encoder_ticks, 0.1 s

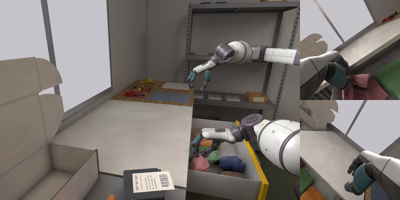R joints 120 64 -85 118 60 -63 50, 743 -237 992, 10 2 -99, 97 20 10, 32, tips 21 32 153, 30 84 155, 6 84 155. L joints 94 53 -89 124 4 -69 87, 715 139 789, 37 -1 -93, -93 3 -37, 0, tips 18 -52 151, 29 -70 154, 5 -71 155. Torso joints 375. Base. Camera 769 898 1273, 22 -92 -31, -97 -23 1
3410,2772,1084,3393,2728,1330,2612,32,21,32,153,30,84,155,6,84,155,3113,2650,1036,3456,2098,1258,3037,0,18,-52,151,29,-70,154,5,-71,155,375,0,0,2048

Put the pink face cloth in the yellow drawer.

3410,2772,1084,3393,2728,1331,2612,32,21,31,153,30,84,155,6,85,154,3128,2647,1041,3451,2184,1254,3004,0,25,-72,142,29,-54,147,6,-62,151,375,0,0,2048
